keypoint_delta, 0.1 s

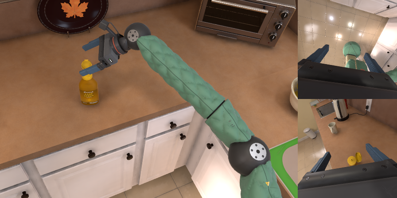R -157 769 749, -84 54 -4, -5 -1 100, 110. L -226 641 136, 0 100 0, 91 0 42, 110. Camera 1014, 7 79 61, 100 -8 0

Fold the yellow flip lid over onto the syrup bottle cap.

R498505500495496504502499504 L500500499500499500500499500
